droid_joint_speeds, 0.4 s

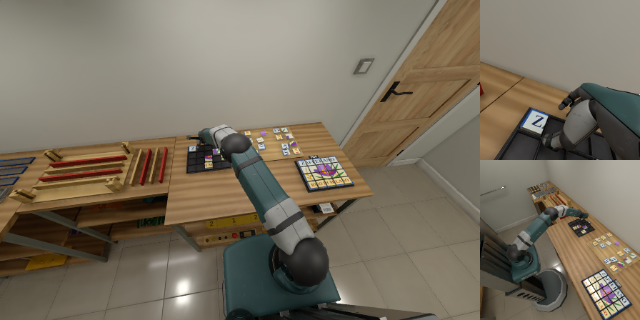R joints -22 69 58 9 37, 774 324 49, 6 42 -91, 99 -12 0, 38, tips 15 11 124, 15 84 126, 7 44 74. Torso joints 650. Base. Head -8 51. Camera 16 162 796, 62 -9 -78, -14 -99 0

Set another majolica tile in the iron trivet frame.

[0.35, -0.32, 0.69, -0.51, 0.23, 0.60, 0.000, 0.000, 0.000, 0.000, 0.000, 0.000, 0.000, 0.000, 0.000, 0.000, 0.000, 0.000, 0.000, 0.00, 0.00]
